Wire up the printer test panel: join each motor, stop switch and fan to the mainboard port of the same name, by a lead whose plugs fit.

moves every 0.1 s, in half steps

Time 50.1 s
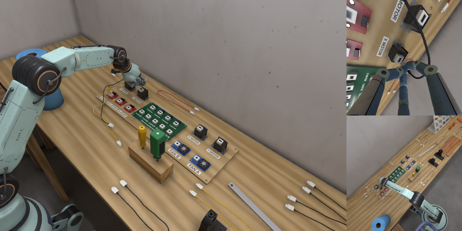C544 R465682497532586539561449561004t500500644i514504646m486506646e401607399

R499512498
R500514500
R500512500502500499500
R500508500
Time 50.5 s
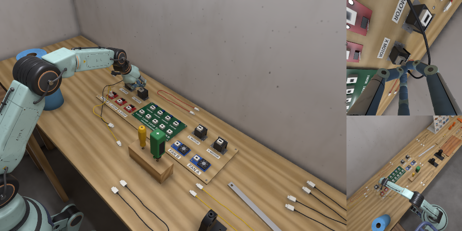C544 R465685497533586540561449560004t500500644i514504646m486506646e401607400

R500504500
R500506500
R500506500
R500506500
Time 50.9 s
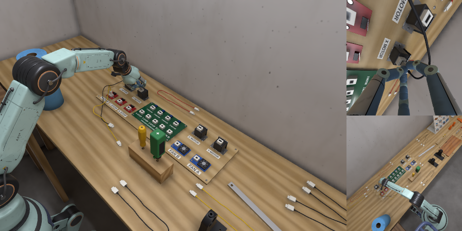C544 R465685496533585540561448560004t500500643i514505646m486506646e401607400

R500508500
hold
hold
hold
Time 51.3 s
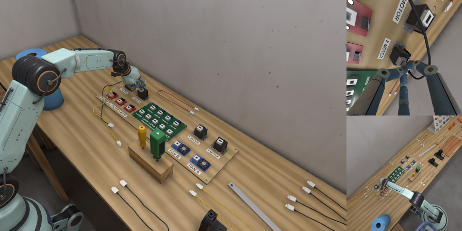C544 R465686496533585540561448560005t500501643i514505646m486506646e401607400

R501500502
R501496502
R501496502
Rt500502499
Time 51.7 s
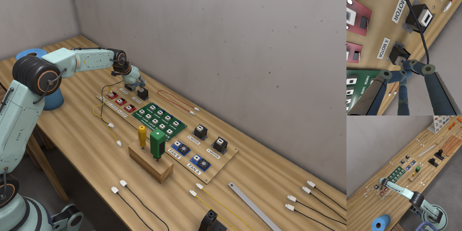C544 R465685497533586540561448560008t500511636i511496643m488504645e401607400

R499500498i481500490
R499502498t500498503i488502495m516492490
R500504500i486499494m516492491
Rt500495505i486499493m516492490
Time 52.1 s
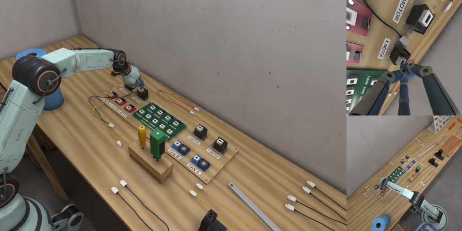C544 R465685496533586540561449560002t500515634i505496641m494503643e401607400

Ri485498492m516491489
R500500500i484498491m517491489
Rt500495504i486499492m515492490
Rt500490508i493503498m508497496
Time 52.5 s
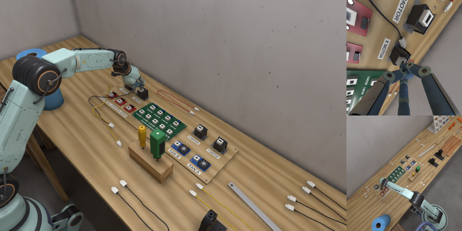C544 R465686496533586540561449560001t500514635i504495642m494501644e401607400

Rt500485510i500508502m500502500
Ri501508503
Ri499508502m501502500
Ri497505500m503502499
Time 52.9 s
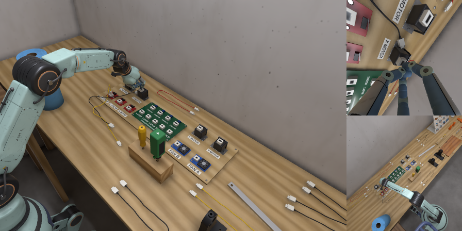C544 R465686496533586540561449560002t500510638i508499645m491500645e401607400

hold
Ri496504499
hold
hold
